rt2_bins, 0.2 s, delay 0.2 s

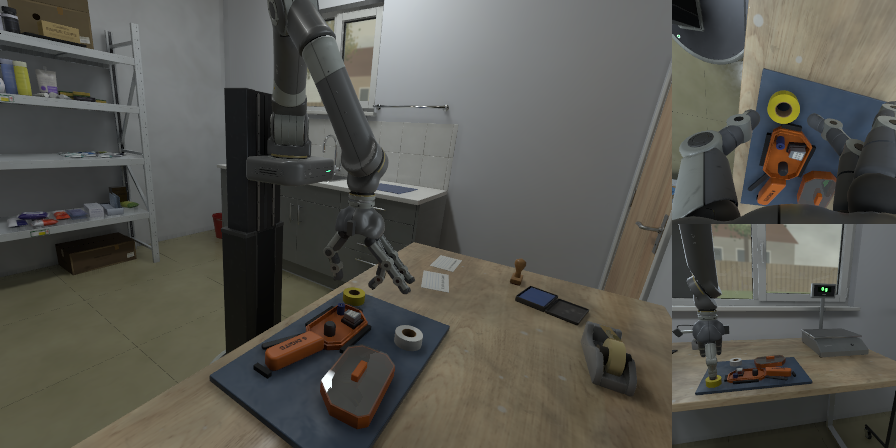R 458 -267 77, 1 0 -100, 100 7 1, 65, tips 0 -45 176, 30 123 159, 0 43 178, -30 125 157. Base. Camera 727 -925 406, -43 86 -27, 88 47 7

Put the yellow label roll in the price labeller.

0 128 127 117 128 128 128 151 128 130 127 128 127 129 128 125 128 128 127 129 128 128 128
